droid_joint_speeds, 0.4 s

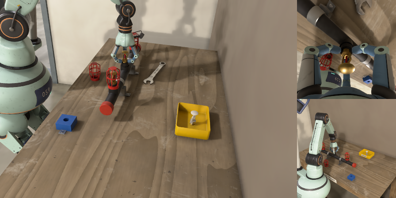R joints -24 21 115 -5 36 105, 382 180 917, 1 1 -100, 24 -97 0, 31, tips 0 -24 132, 20 12 132, -21 12 133. Torso joints 268. Base. Camera 639 -943 1471, -10 83 -55, 99 16 7

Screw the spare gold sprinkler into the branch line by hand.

[0.00, 0.00, 0.00, -0.02, 0.00, -2.03, 0.78, 0.000, 0.000, 0.000, 0.000, 0.000, 0.000, 0.000, 0.000, 0.000, 0.000, 0.000, 0.000, 0.000]
